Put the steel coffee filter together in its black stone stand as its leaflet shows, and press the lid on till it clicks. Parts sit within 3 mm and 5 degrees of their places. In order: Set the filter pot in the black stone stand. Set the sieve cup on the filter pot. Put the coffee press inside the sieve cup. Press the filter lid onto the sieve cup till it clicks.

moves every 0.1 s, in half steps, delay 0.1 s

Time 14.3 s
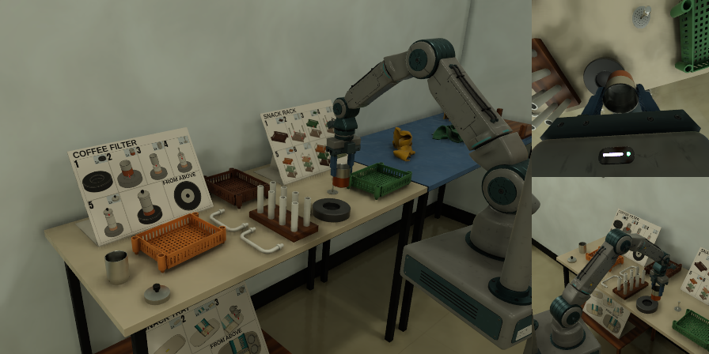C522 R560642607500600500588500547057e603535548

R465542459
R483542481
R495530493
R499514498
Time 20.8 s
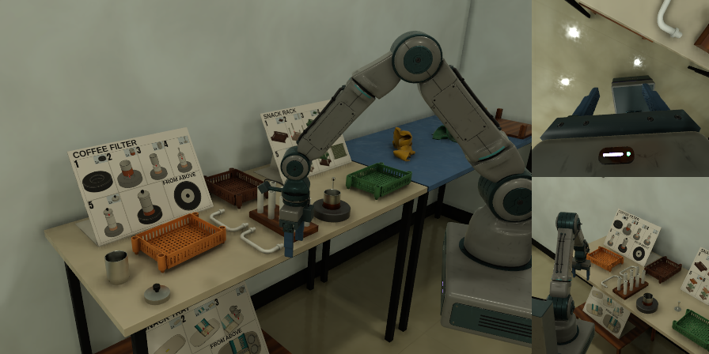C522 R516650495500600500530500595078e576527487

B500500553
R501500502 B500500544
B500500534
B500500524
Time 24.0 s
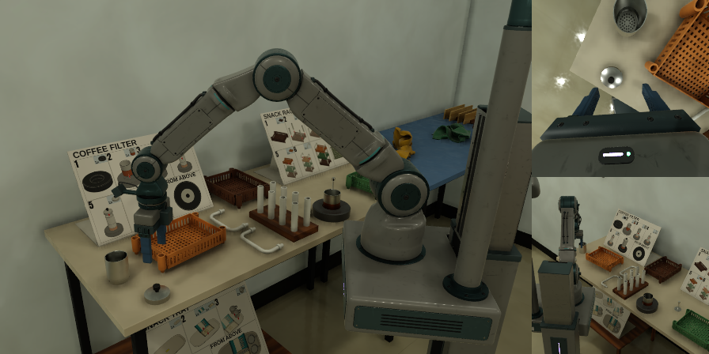C522 R425646491494600501516500599078e501541489

R394500543501506510500
R401516539501504508500
R424534531500502506500
R446542521
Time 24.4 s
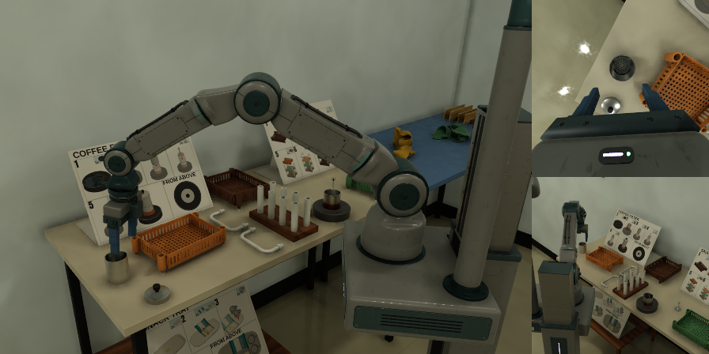C522 R404647499488599502520500598078e491556492

R472544510
R489536504501500502500
R500522500
hold
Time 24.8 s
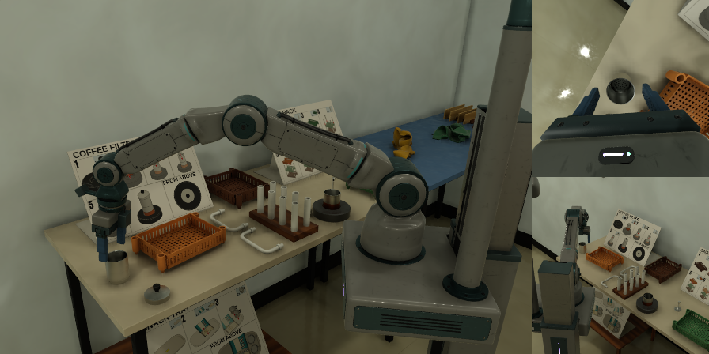C522 R399655501487599502520500598078e488563493

hold
hold
R504520501
R508540499
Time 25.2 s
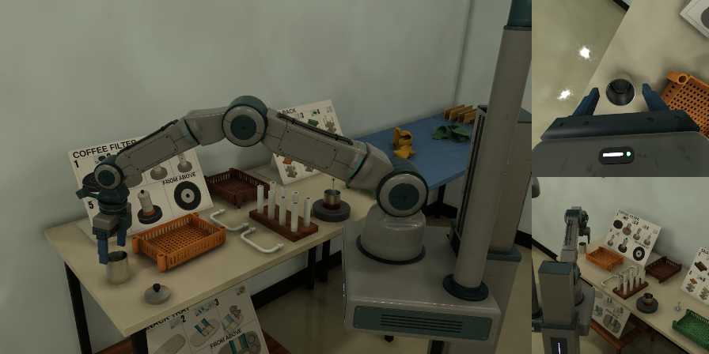C522 R399656501486599503520500598078e488563493

R508550497
R503540497
R502522499
hold
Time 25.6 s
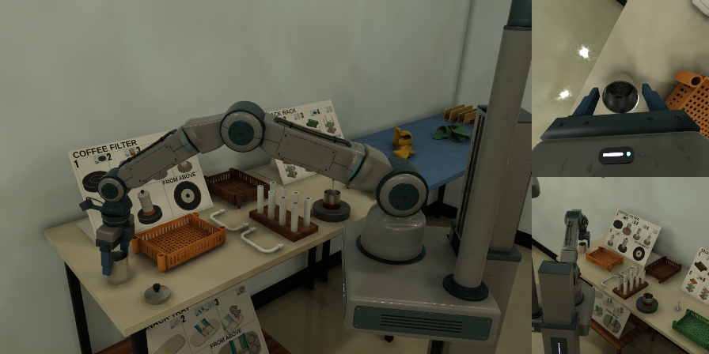C522 R400665500487599503520500598078e487567493

hold
hold
hold
R500500500500500500468
hold
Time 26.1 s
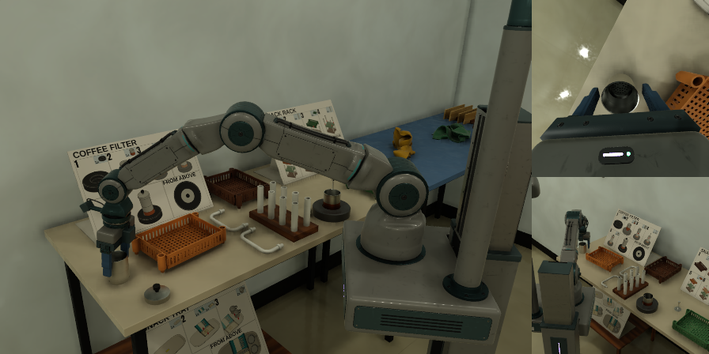C522 R400665500486599503520500598070e487567493

hold
hold
R501482502
R503452503
R519422512500502500500
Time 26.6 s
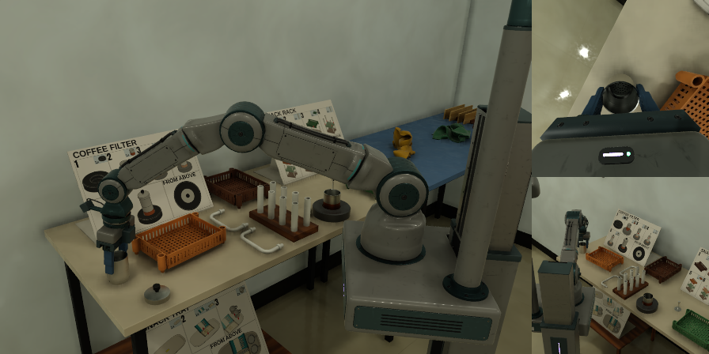C522 R400663500486599503520500598057e488564493

R543410527500504500500
R568418544500508500500
R585432555500514500500
R592450559499516498500
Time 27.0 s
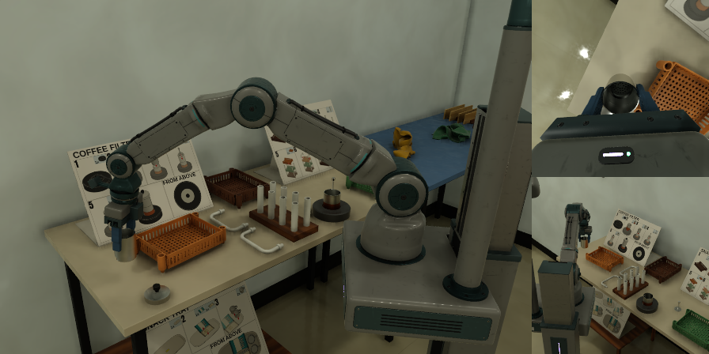C522 R410646507486599503524500597057e498546496

R596460562499518498500
R599470565499518498500
R601476566502518499500
R601480566502518499500
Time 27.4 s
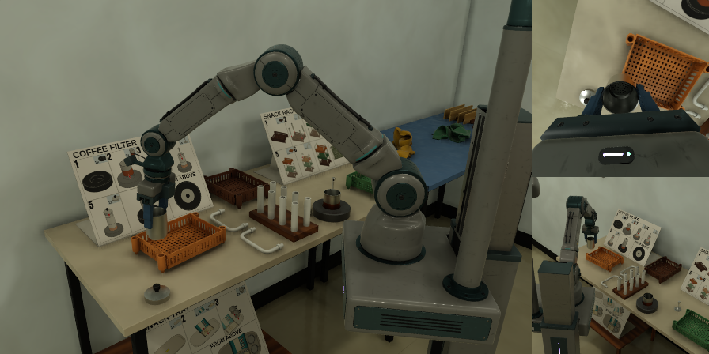C522 R430639520487599505536500593057e511531500

R601482565499518498500
R601484566499518498500
R601484566500516500500
R601482565500516500500
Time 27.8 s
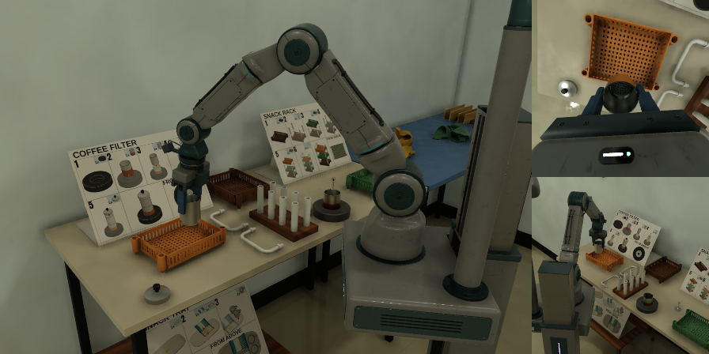C522 R450635533488599507547500588057e523522504

R601480565499518498500
R601480566499518498500
R601480566500518500500
R601480566500518500500
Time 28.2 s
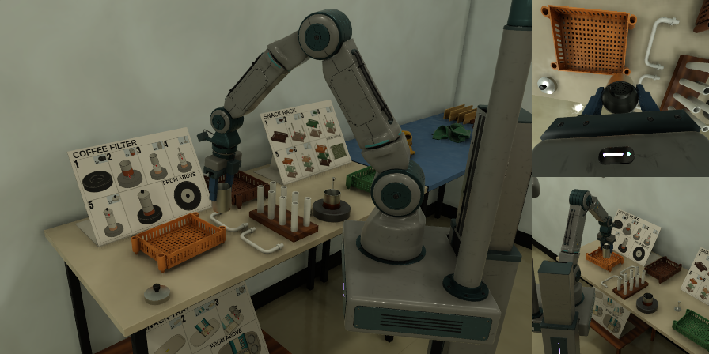C522 R471632547488599508557500582057e536515507

R601484566500518500500
R601486565501516497500
R601488565501518497500
R601488565500518500500
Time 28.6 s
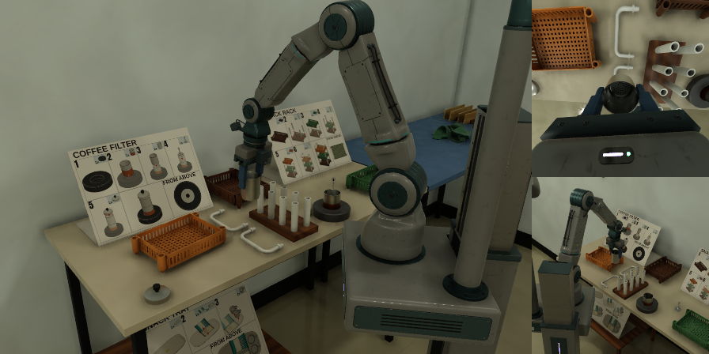C522 R492628560490599509567500574057e546512509

R601488566500518500500
R601488566500518500500
R603488566500518500500
R601490566500516500500
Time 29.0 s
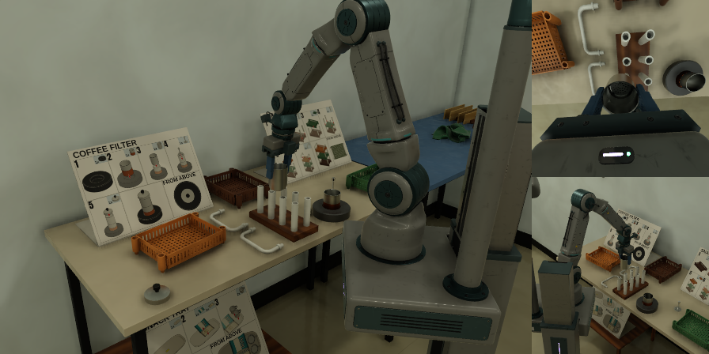C522 R512626574491599510576500565057e553510512

R601492566500516500500
R601498566499518498500
R601502566501518497500
R601508565502516499500
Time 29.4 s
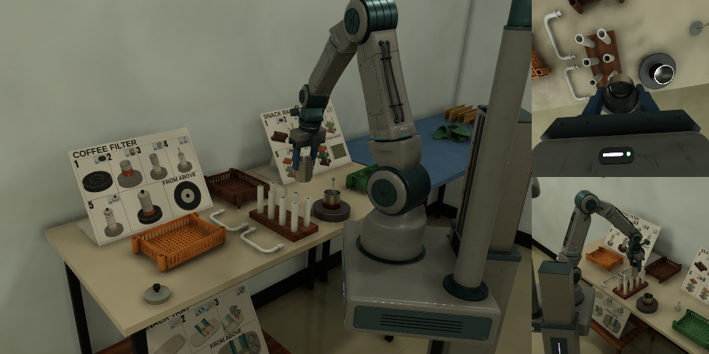C522 R533625587492599511583500555057e557511517

R598516561500516500500
R587528555500512500500
R566540545
R541546528
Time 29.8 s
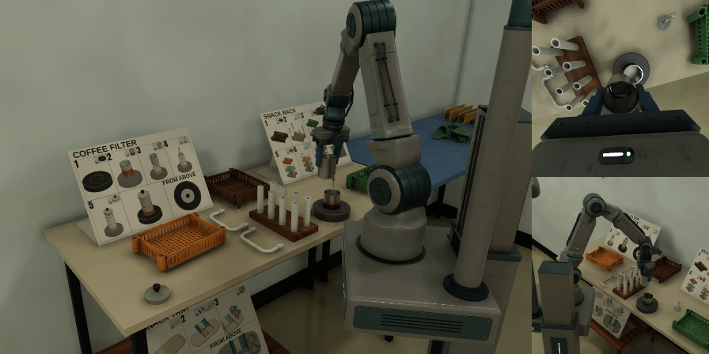C522 R552629599493599512588500547057e559514527

R519542512
R505530502
R500514500
hold
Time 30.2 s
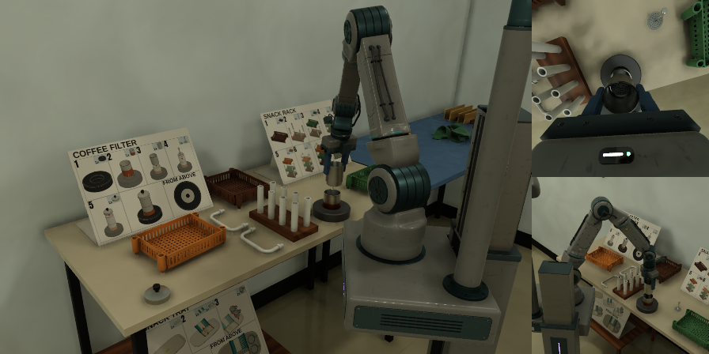C522 R556637602493599512588500547057e559517532

hold
R499510503
R498522505
R498530505
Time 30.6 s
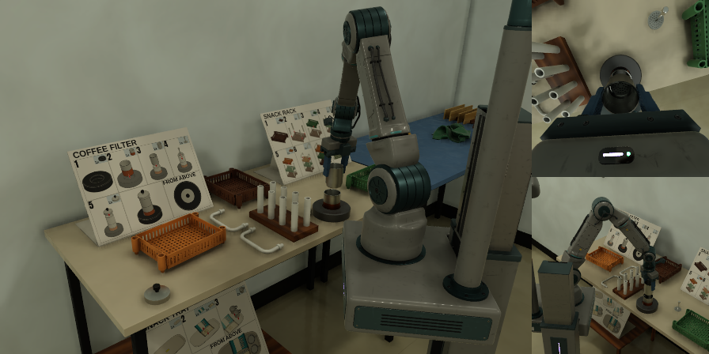C522 R556639603494599512588500548057e558518534

R497530503
R498530501
R500528500
R500522500
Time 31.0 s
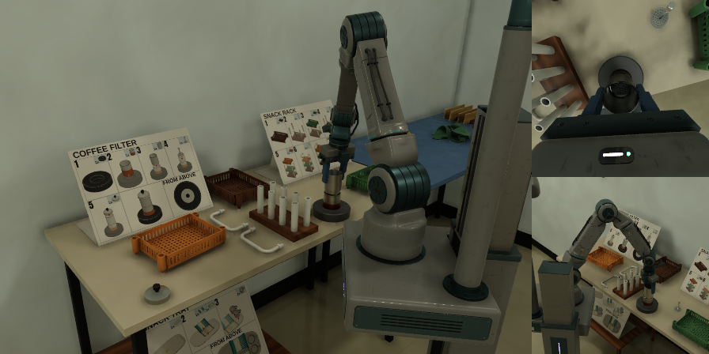C522 R555645603494599512588500548057e558521538

R500516500
R500508500
hold
hold
R500502500500500500519
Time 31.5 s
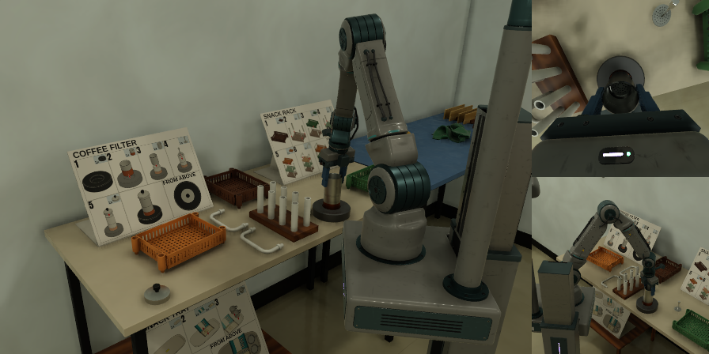C522 R555647603494599512588500548057e558521540

hold
hold
hold
R500484500
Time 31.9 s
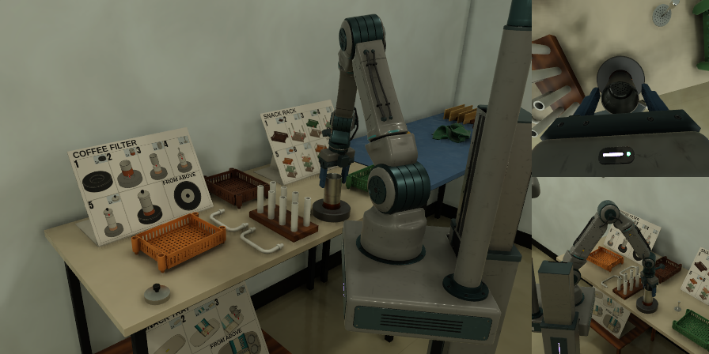C522 R555648603494599512588500547076e557522540

R500458500
R502436506
R503434514497500499500
R507448540
